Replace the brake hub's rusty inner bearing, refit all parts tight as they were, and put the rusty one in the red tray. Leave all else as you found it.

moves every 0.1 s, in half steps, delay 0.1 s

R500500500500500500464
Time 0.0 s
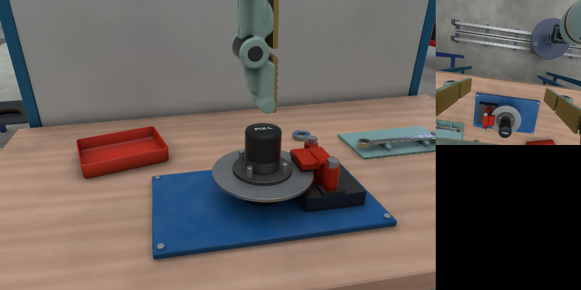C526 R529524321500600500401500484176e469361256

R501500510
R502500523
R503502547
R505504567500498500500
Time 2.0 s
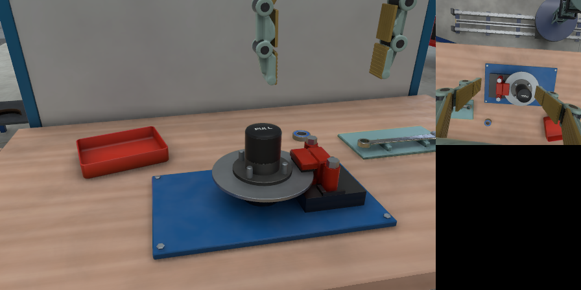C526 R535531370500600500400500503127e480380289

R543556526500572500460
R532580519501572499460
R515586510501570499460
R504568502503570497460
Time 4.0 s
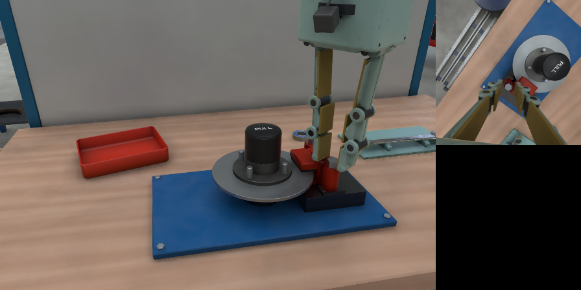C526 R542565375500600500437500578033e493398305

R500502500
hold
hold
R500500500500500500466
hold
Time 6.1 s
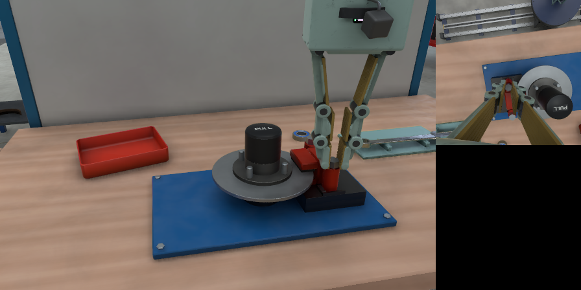C526 R542565375500600500400500495015e493398305

R500500500500420500500
R500500500500418500500
R500500500500418500500
R500500500500420500500
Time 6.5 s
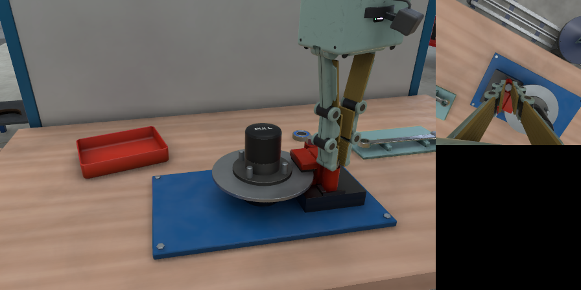C526 R542565375500600500421500439015e493398305

R500500500500420500500
R500500500500420500500
R500500500500420500500
R500500500500420500500
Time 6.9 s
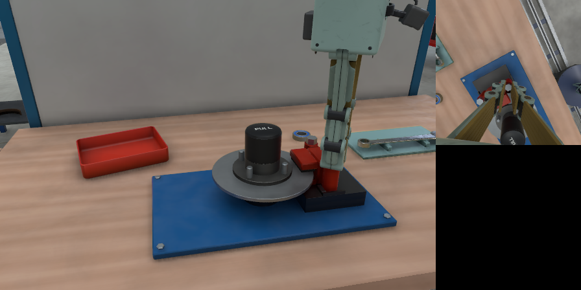C526 R542565375500600500469500405015e493398305

R500500500500420500500
R500500500500420500500
R500500500500420500500
R500500500500420500500
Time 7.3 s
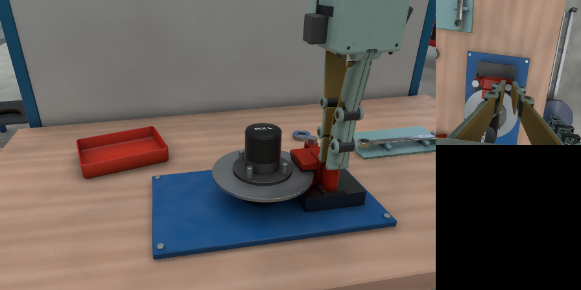C526 R542565375500600500529500404015e493398305

R500500500500420500500
R500500500500440500500
R500500500500472500500
hold
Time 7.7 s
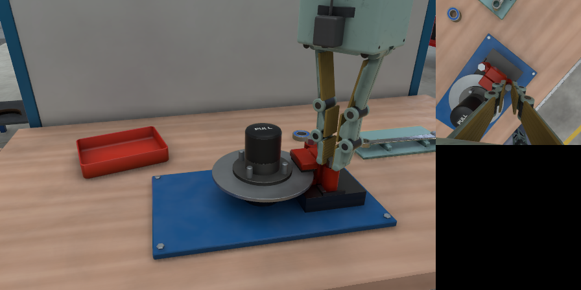C526 R542565375500600500566500425015e493398305

hold
R500500500500500500517
hold
hold
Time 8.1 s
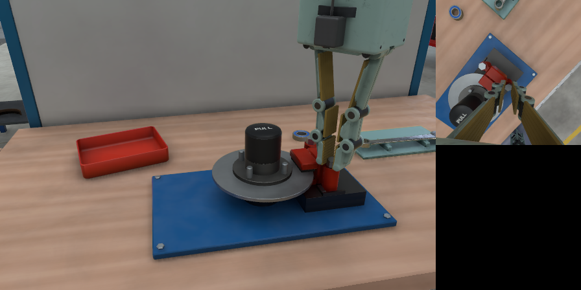C526 R542565375500600500566500425028e493398305

hold
R500494500
R500472500
R500454500500508500500
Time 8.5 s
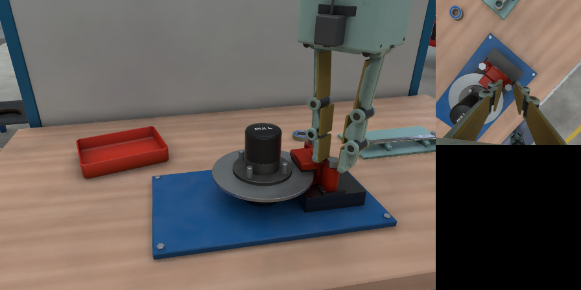C526 R542563375500600500566500425032e493397304

R500460503500536500500
R500480508500564500503
R498492515499576501503
R496492520499576501500
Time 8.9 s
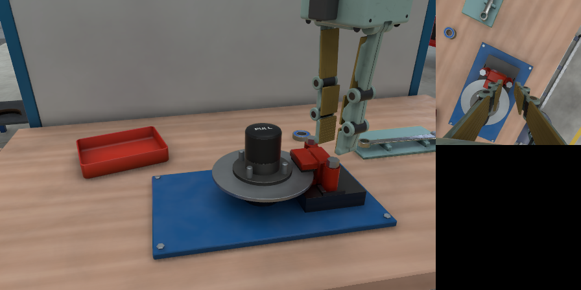C526 R542556376500600500532500405035e491395303

R496494525500576500500
R495498527500578500500
R495496527501578499500
R496498528501576499500
